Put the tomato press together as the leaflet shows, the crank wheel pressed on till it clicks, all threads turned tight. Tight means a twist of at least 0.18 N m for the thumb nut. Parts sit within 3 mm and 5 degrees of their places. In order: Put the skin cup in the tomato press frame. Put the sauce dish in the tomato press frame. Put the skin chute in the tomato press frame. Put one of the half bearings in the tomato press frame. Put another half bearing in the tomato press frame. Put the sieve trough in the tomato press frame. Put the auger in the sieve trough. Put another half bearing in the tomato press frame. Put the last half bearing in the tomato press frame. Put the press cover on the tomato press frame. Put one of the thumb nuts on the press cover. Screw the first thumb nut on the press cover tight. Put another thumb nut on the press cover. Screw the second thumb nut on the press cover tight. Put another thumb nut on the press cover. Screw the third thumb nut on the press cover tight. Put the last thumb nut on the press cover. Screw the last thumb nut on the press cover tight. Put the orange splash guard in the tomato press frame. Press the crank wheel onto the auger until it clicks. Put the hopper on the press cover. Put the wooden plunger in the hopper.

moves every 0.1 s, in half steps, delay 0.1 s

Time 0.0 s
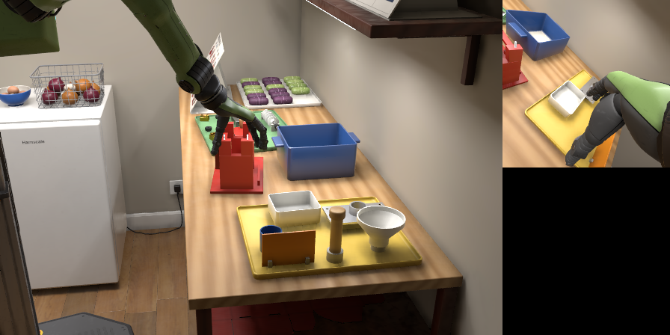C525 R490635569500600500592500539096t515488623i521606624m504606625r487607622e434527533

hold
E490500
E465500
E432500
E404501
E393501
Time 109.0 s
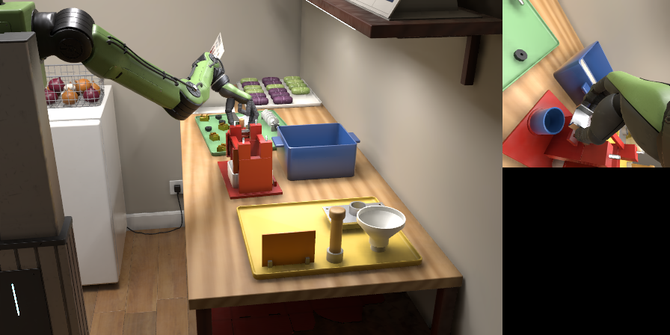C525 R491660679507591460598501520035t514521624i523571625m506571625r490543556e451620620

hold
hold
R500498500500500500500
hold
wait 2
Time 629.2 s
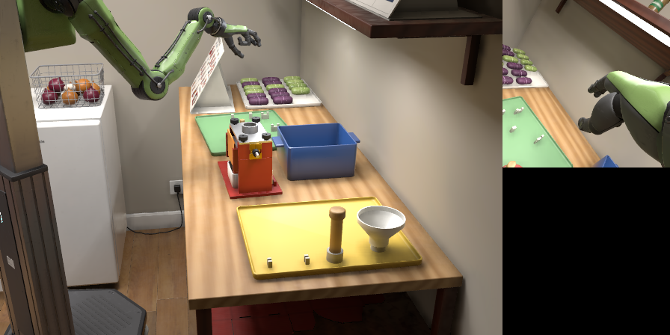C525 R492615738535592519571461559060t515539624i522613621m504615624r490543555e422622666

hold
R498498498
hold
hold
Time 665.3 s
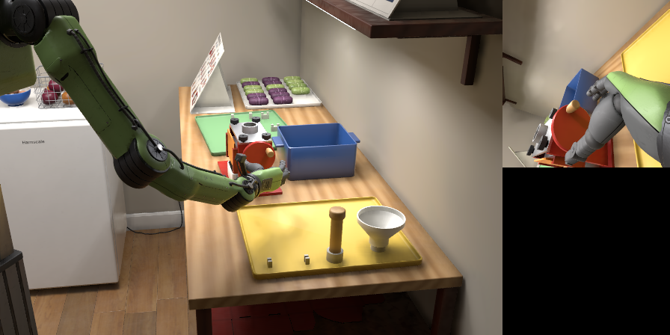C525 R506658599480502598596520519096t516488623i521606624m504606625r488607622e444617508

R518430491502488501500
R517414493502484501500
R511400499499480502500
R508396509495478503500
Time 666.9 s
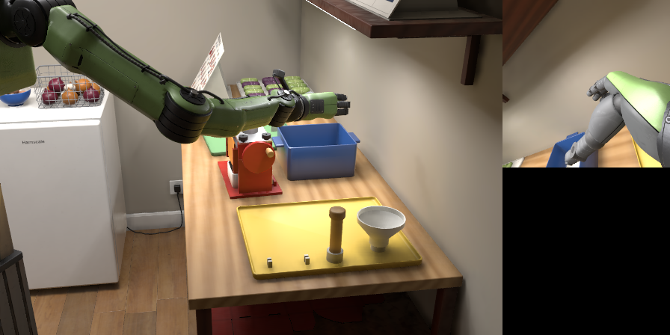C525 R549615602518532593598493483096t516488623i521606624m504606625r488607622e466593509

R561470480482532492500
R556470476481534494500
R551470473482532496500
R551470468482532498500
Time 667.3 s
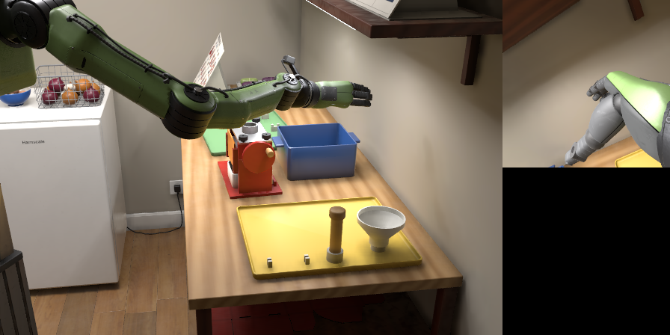C525 R563609595543543579590484460096t516488623i521606624m504606625r488607622e468593514

R545476464480532502500
R539486466482530504500
R522522478489516507500
R509552490495504509500
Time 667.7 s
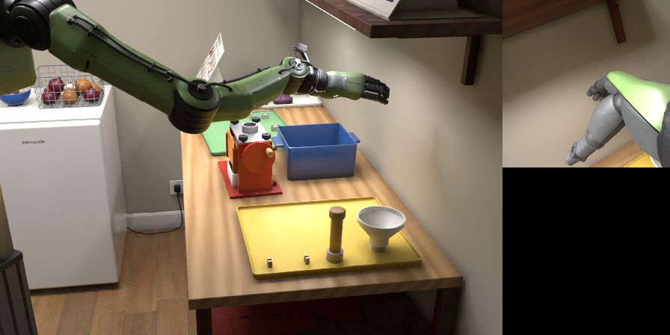C525 R570609589553552567583482448096t516488623i521606624m504606625r488607622e469593520

R504544495
hold
R498500499
hold
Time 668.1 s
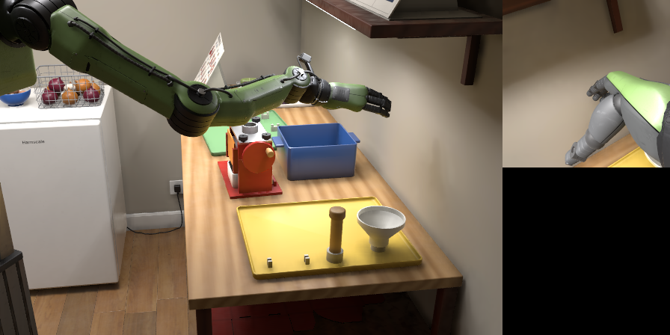C525 R570615589552554566584483448096t516488623i521606624m504606625r488607622e468595521

hold
R500502500
R500510500e500510500
R500522500e500524500
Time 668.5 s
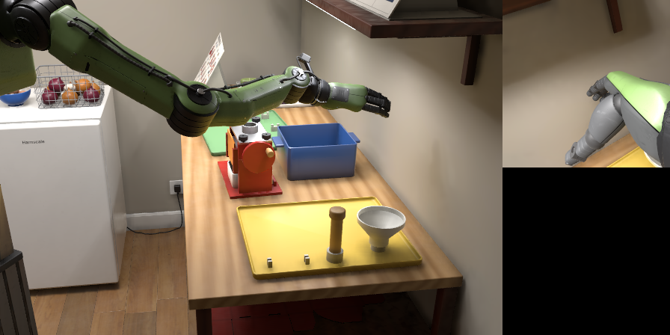C525 R570616588552554566584483448096t516488623i521606624m504606625r488607622e468596521

R499534502e500536500
R499542502e499542502
R499552502e499546502
R500556500e499548502
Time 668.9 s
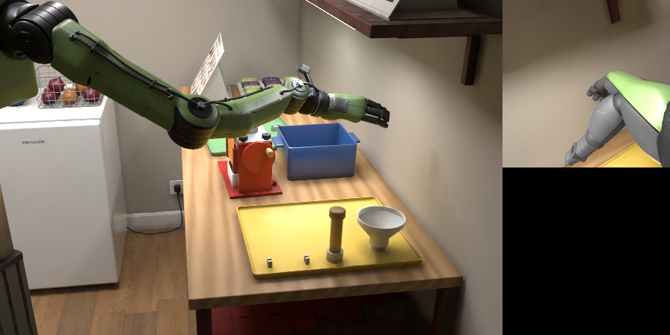C525 R570625589551554566584484448096t516488623i521606624m504606625r488607622e468605522

R500554500e499548502
R499546502e500546500
R497546501e500546500
R497546501e500546500
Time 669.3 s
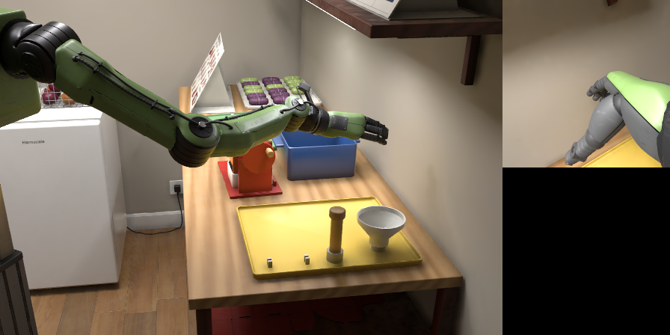C525 R570635589551554567584484449096t516488623i521606624m504606625r488607622e468615522

R500546500e500546500
R500548500e499546502
R500548500e500546500
R497548501e500546500
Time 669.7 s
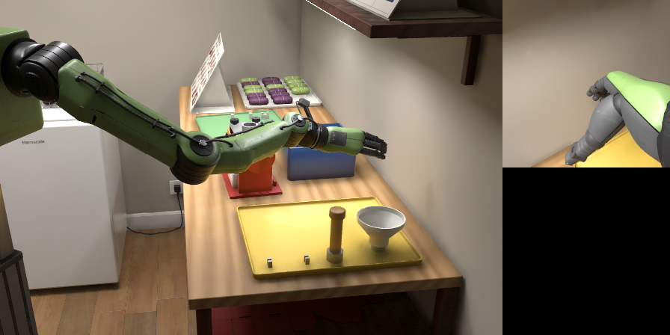C525 R570646588551554567584484449096t516488623i521606624m504606625r488607622e468625522

R497544501e500546500
R499546502e500546500
R500548500e499546502
R500546500e500546500
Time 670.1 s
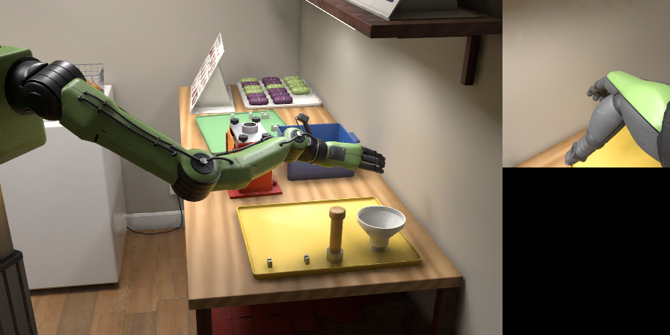C525 R570657589551554567584484449096t516488623i521606624m504606625r488607622e468635522

R500544500e501544498
R497538501e501544498
R497530501e501538498
R500520500e501524498
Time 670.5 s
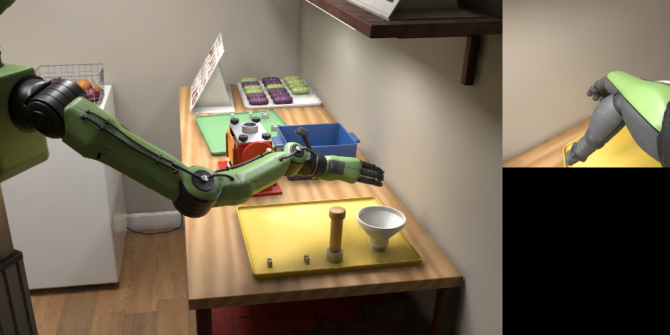C525 R570664589552554566584483448096t516488623i521606624m504606625r488607622e468644521

hold
hold
hold
hold
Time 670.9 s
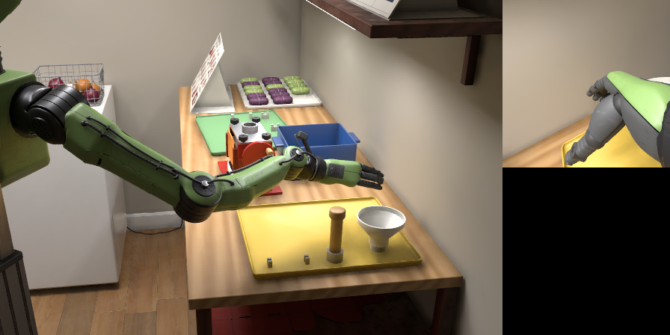C525 R570665589552554566584483448096t516488623i521606624m504606625r488607622e468645521

hold
Ri500501500
Rt500496499i500505498m500503499
Rt498488495i500513493m500510495r500505497
Rt498482490i500519487m500516490r500512493
Rt502481487i500518486m500516488r500520486
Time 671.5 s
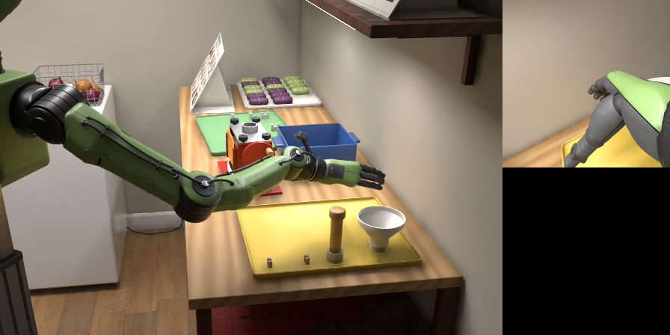C525 R570665589552554566584483448096t514474616i521621615m504618619r488615617e468645521

Rt500487489i500513489m500515488r500515489
Rt500493492i500506494m500510491
Rm500506495r500506494
Rt499499498
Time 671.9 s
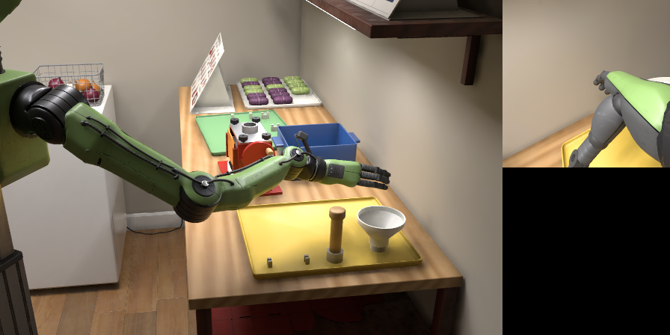C525 R570665589552554566584483448096t515464607i521629607m504630608r488628606e468645521

R504498495498502499500t500503504i500495505m500495505r500496504
R520494477493512502500t501511509i500489509m500489509r500492507
R538488456487522506500t501508507i500496503m500498501r500495505
R544486443484526510500t501501501i500497502m500497502r500497502
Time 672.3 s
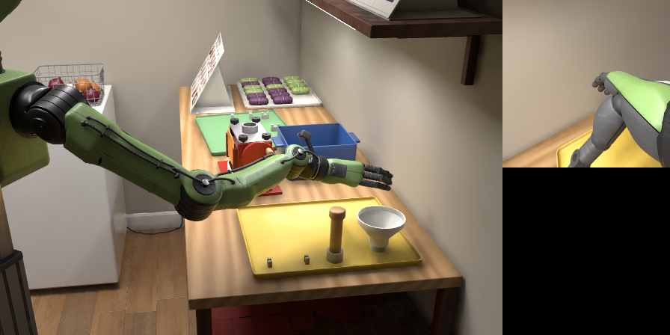C525 R574664584555558560580483443096t515472613i521622614m504623614r488623611e469644524

R542486436484528511500t500499500i500497503m500497503r500497502
R535486434482528515500t499500500i500497503m500496504
R526490433484526518500t500503502i500496503m500496503
R519494437485524520500t500504502m500499500
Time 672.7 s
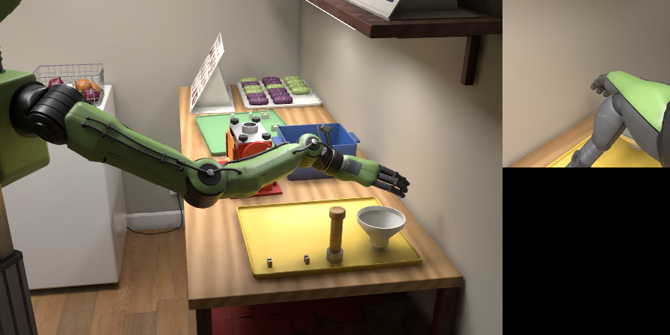C525 R582662570558570541570483430096t515472614i521620616m504621617r488620613e472639530

R511496436486524523500t500511506i500491504m500495502
R502498442487522525500t500502501i500499500m500499501
R495502444489520528500t500507503i500496502m500497501
R487506451492518529500t500496498i500505498m500502500
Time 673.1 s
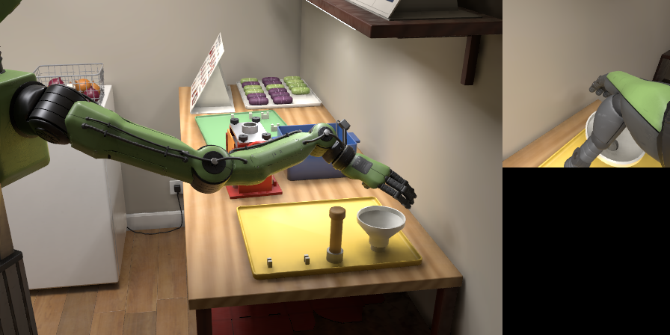C525 R583663557549583526561488421096t515478617i521616617m504618618r488620613e475633535

R481506456492516531500
R475506462493512534500
R475506468496510530500m500501499
R483506482498506518500t500499499
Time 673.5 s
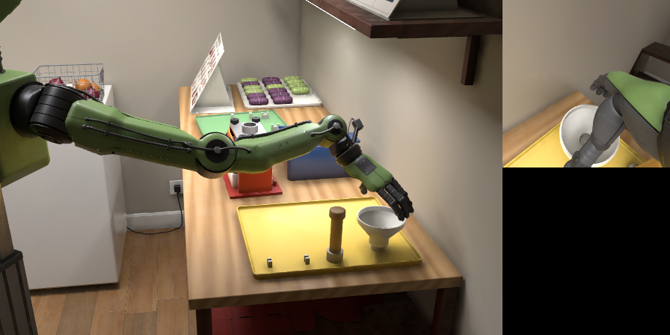C525 R578665548531593519554499416096t515475616i521619616m504619618r488620613e477626539

R492502493
hold
R500500500500500500500
hold
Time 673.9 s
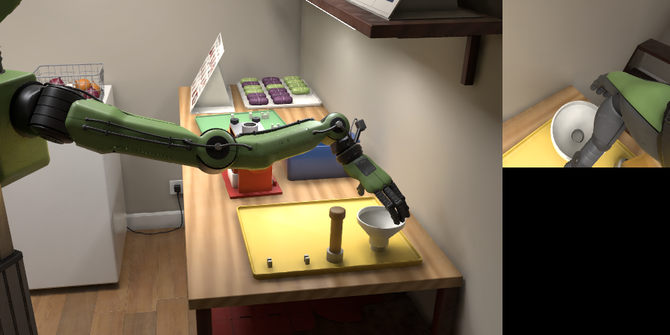C525 R577665547528594518554500416096t515475615i521619616m504620617r488620613e478626539

hold
R499510504
R501524504500498500500
R501532503
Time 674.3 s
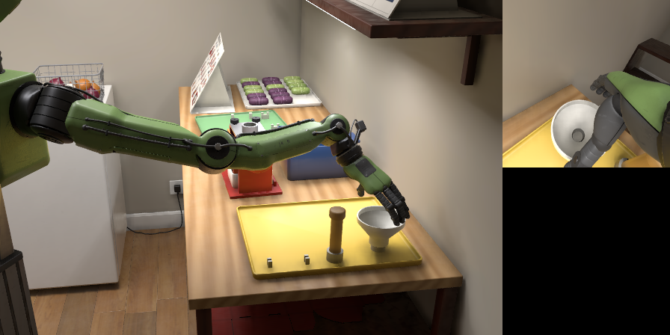C525 R577668548528594518554500416096t515475615i521619616m504620617r488620613e477626539

R500530500
R500526500501500498500
R500520500
R498512499
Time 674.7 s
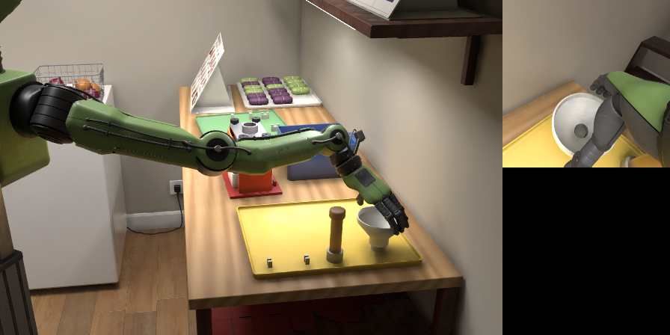C525 R577673548529594519554500416096t515475615i521619616m504620617r488620613e477628540

hold
hold
R499498502
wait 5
Rt500506504i500491506m500492506r500492505
Rt500512507i500487508m500488508r500489507
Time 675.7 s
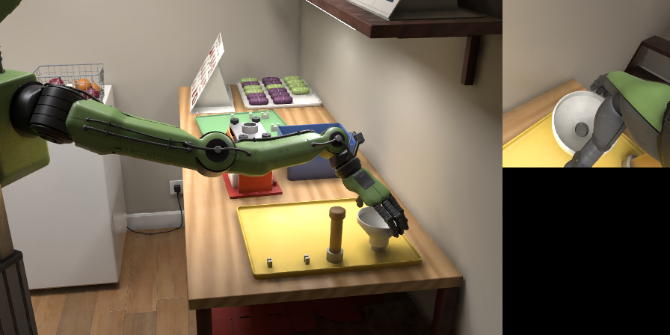C525 R577673548529594519554500416096t515475615i521619616m504620617r488620613e477628540

Rm500488507r500489507
Rm500493503r500496503
R499500502t500501500i500494502m500499500r500493502
Rt500505500i499490503m500497500
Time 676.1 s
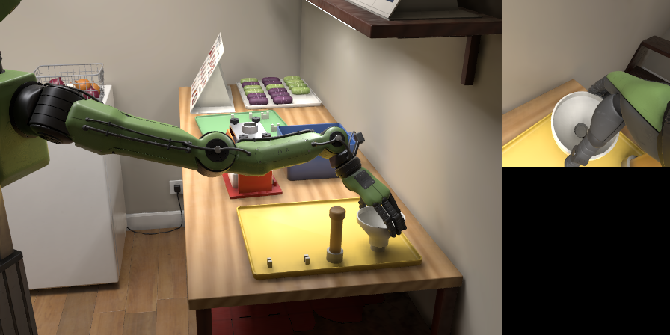C525 R577673548529594518554500416096t515482620i521610622m504610624r488609620e477628540

Rt501513502i499486504m500494500
Rt501516504i499487504r500499500
R497492501t500516504i499484505m500491502r500495501
R500480500t499517503i499483505
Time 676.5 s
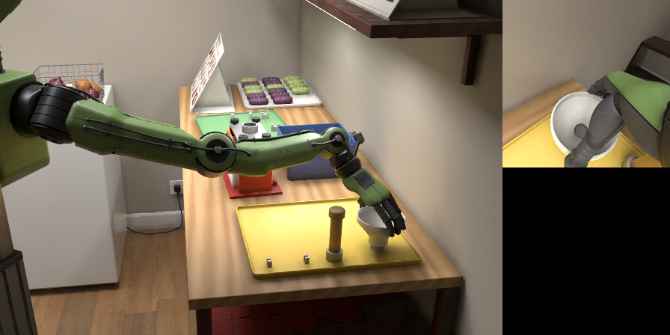C525 R577673548529594518555500416096t516484620i521609623m504609624r488605621e477628540

R500470500500502500500t498517503m501491502
R498466499
R498460499
R500452500
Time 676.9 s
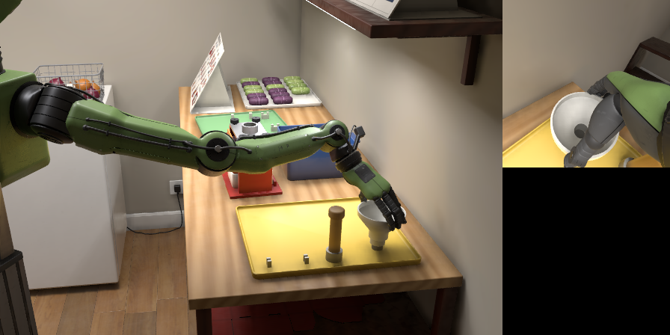C525 R577668548529594518554500416096t516484621i521609623m503609624r487605621e477626539

R500440500502500501500
R499424502t496517503r501495501
R500412500503498497500
R500402500504496495500
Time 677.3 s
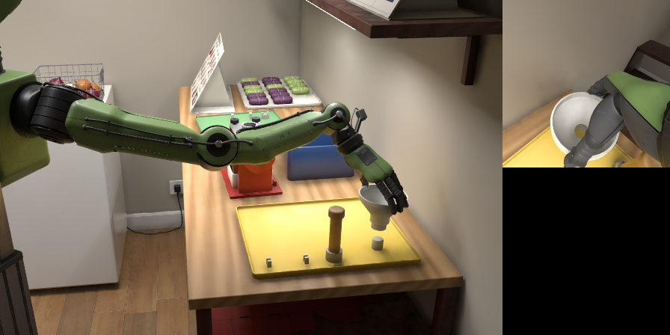C525 R577651548530593520554500416096t515484621i521609623m503609624r488605621e479622538

R498404499504494495500
R496414499504496495500
R497440497503498497500
R498472499503498499500
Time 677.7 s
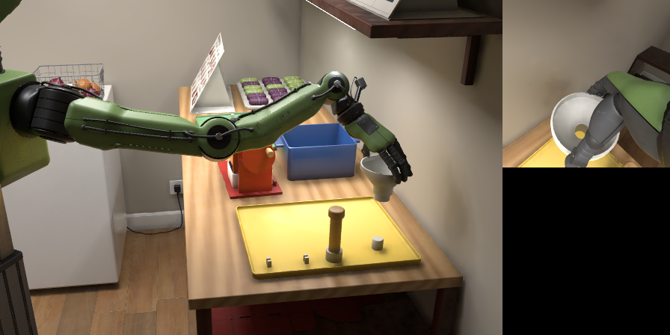C525 R577635548532592523556501417096t515484621i521609623m504609624r488605621e480616536

hold
hold
R500500500
hold
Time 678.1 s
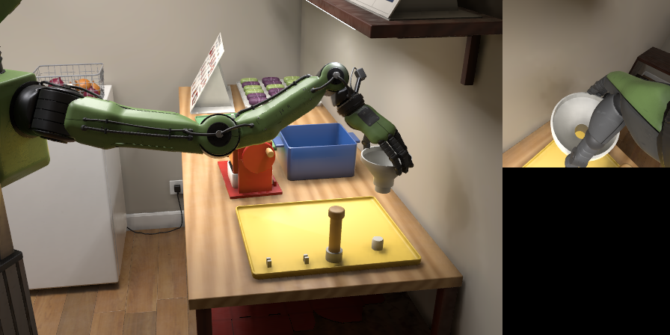C525 R577633548532592524557501418096t515484621i521609623m504609624r488605621e480616537

hold
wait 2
B500500496
B500500485
R499498497 B500500468
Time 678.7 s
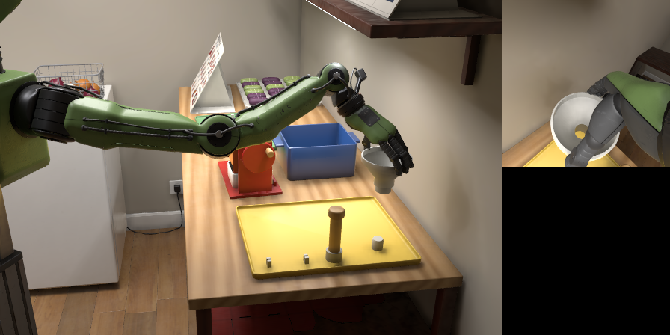C525 R577633545532592523556501417096t515484621i521609623m504609624r488605621e480616535

R500498494 B500500452
R500498492 B500500440
R499498494 B500500432
R498498498i498484504m502492501r501494502 B500500428
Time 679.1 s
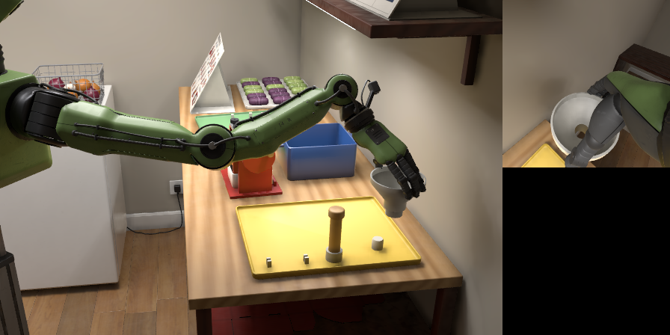C525 R575633507535592517541501409096t515484621i521609623m504609624r488605621e478616513

B500500429
B500500434
B500500444
Rm501492501r501496501 B500500457
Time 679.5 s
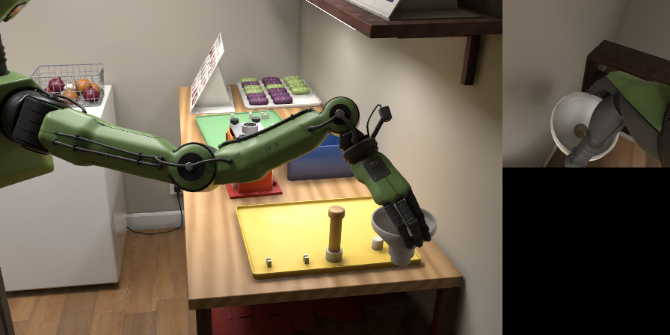C525 R563633460538592510521501402096t515484621i521608623m504609624r488604622e471616489

B500500474
R500500506 B500500489
R501500510
hold
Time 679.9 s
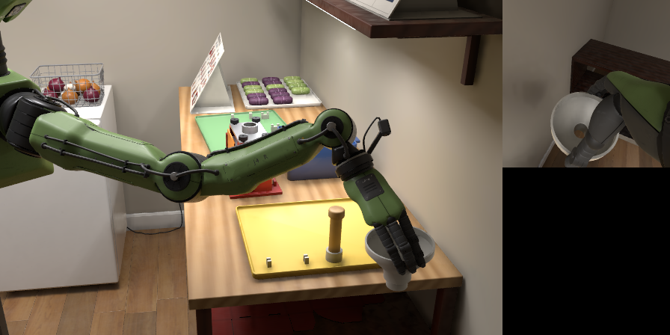C525 R561633454539592509518501402096t515484621i521608623m504609624r488605622e468616483

hold
hold
R500494500
R500466504502496496500
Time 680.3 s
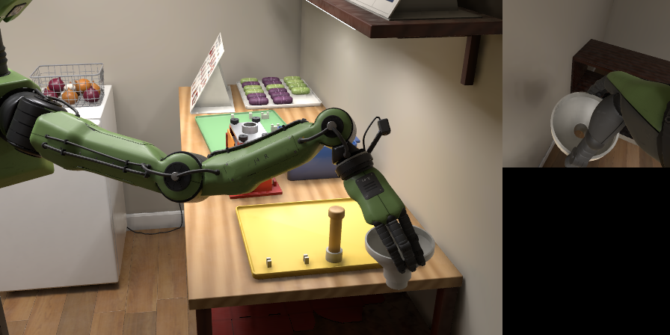C525 R561633454539592509519501402096t515484621i521608623m504609624r488605622e468616484

R503442512503492492500
R508452543504486496500
R516480579502478500500
R520502602502474504500
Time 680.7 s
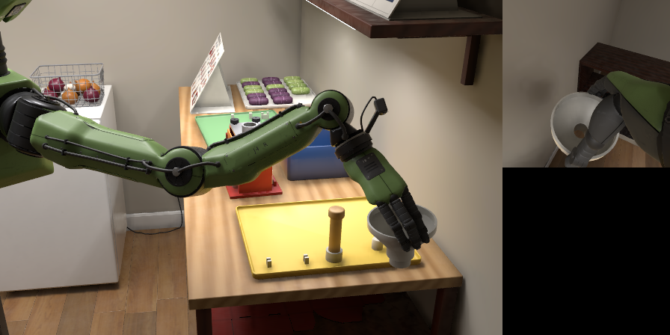C525 R564625466540591515531503405096t515484621i521608623m504609624r488605622e470614487

R521510608503474506500
R515508607503474506500
R511504605503474506500t499517503i498485504r501495501
R509502606501472506500
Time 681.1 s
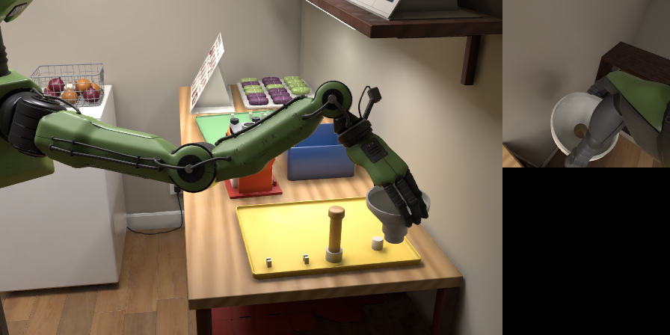C525 R566627486533592523546506411096t515484621i521608623m504609624r488605622e473615497

R507502606500472504500
R503498608500474504500
R499494607500474504500
R497492607500472504500
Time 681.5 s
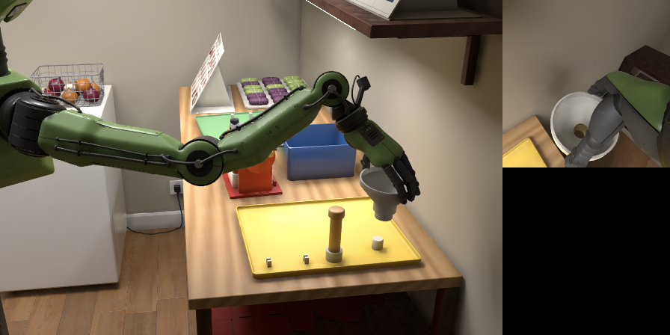C525 R567627511524593529564508424096t515484621i521609623m504609624r488605622e474616507

R493492607500472502500
R491490607500472502500
R487488606500472502500
R484484604500472502500
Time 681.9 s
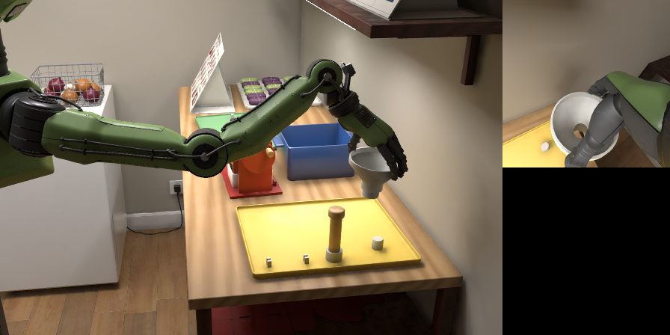C525 R565625531517593532577509436096t515484621i521609623m504609624r488605622e475616518

R481484607500472500500
R477484605500472500500
R475486605500472500500
R472484603498472498500
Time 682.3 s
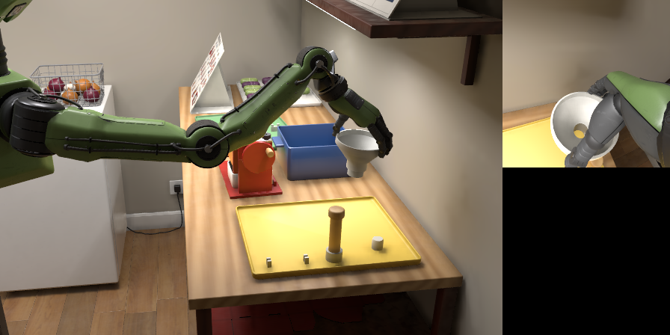C525 R560622553509593534588509453096t515484621i521609623m504609624r488605622e474616529

R468486604498472498500
R464488602498472498500
R462488602500472496500
R458490601500472496500
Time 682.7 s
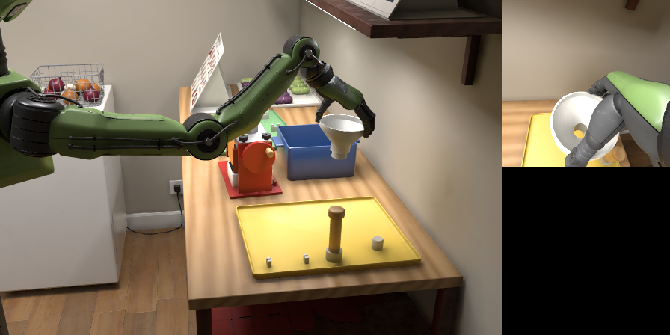C525 R551620577504594534596505474096t515484621i521609623m504609624r488605622e471616540

R454490599500472496500
R452492597500472496500
R450494598500472496500
R445494596500472496500
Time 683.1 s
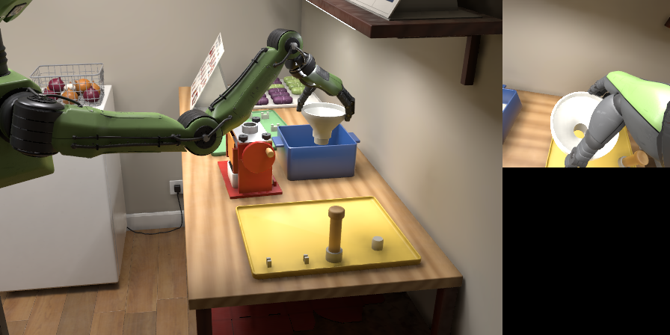C525 R541619597500594534600502494096t515484621i521609623m504609624r488605622e467618551

R441494592500474496500
R437494591500474496500
R435492589499472494500
R433490587501472494500
